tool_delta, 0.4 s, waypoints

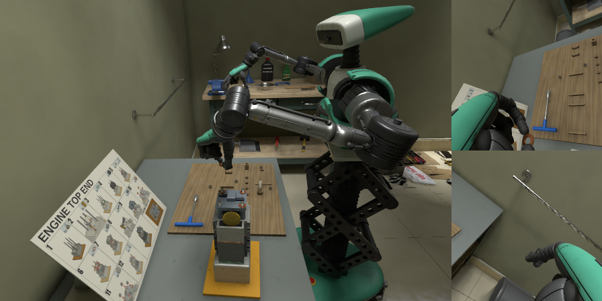R 42 325 1347, -1 100 -1, -100 -1 4, 96, tips 15 -13 123, 23 104 125, 6 106 125, -10 40 66, -22 39 59. L -25 346 604, 1 100 2, 51 1 -86, 5, tips 17 -32 107, 19 -60 108, 7 -45 62, -10 -43 56, -22 -42 51. Base. Camera 646, -2 44 90, 100 4 0

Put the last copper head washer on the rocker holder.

R500500500t500500500i500501500r500500500l501500499 L437563512500499485495t501495497i500507497m500500500r500500500l500500500 B500500500
